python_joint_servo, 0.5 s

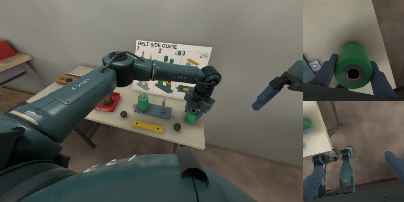R joints 119 63 -96 116 -69 102 -125, 373 -267 247, -1 0 -100, 0 -100 0, 110. L joints 89 -3 -99 70 -88 81 38, 465 -85 49, 0 -1 -100, -57 -82 0, 55. Torso joints 386. Base. Head 16 46. Camera 107 22 465, 67 19 -72, 27 -96 0
right.servo_j([2.075, 1.091, -1.675, 2.025, -1.202, 1.781, -2.181])
right.gripper.move(0.110)
left.servo_j([1.546, -0.048, -1.720, 1.223, -1.543, 1.417, 0.668])
left.gripper.move(0.055)
torso.move(0.386)
base.move(0.000, 0.000, 0.000)
head.move(0.278, 0.804)

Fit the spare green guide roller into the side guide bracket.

left.servo_j([1.627, -0.025, -1.663, 1.255, -1.487, 1.493, 0.671])
left.gripper.move(0.046)
head.move(0.276, 0.803)
